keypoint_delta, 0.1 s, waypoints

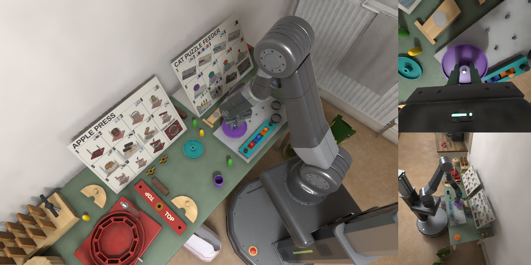R 126 992 537, 0 100 -1, 96 1 29, 23. Base. Camera 1068, -3 89 45, 100 3 0

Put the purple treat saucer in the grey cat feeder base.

R499539501522500506480500493
